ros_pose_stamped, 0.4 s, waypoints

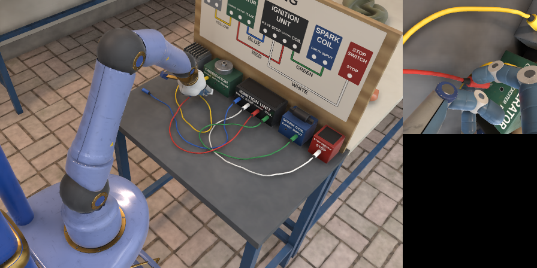R 593 146 28, 50 22 -84, 86 -10 49, 20, tips 0 28 101, 13 4 133, -12 4 133. Base. Camera -163 -535 910, 52 44 -73, 69 -72 5
pose: {position: {x: 0.5925, y: 0.1455, z: 0.0281}, orientation: {x: 0.693, y: 0.662, z: 0.268, w: 0.100}}
gripper: {position: 0.0200}
thumb: {thumb_x: 0.0000, thumb_y: 0.0283, thumb_z: 0.1011}
index: {index_x: 0.0126, index_y: 0.0044, index_z: 0.1328}
middle: {middle_x: -0.0115, middle_y: 0.0043, middle_z: 0.1325}
base: {forward: 0.0000, left: 0.0000, turn_left: 0.000}

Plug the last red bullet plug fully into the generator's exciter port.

pose: {position: {x: 0.6127, y: 0.1437, z: 0.0196}, orientation: {x: 0.701, y: 0.653, z: 0.266, w: 0.103}}
gripper: {position: 0.0052}
thumb: {thumb_x: 0.0000, thumb_y: 0.0282, thumb_z: 0.1004}
index: {index_x: 0.0067, index_y: 0.0035, index_z: 0.1299}
middle: {middle_x: -0.0057, middle_y: 0.0037, middle_z: 0.1296}
base: {forward: -0.0001, left: 0.0000, turn_left: 0.000}
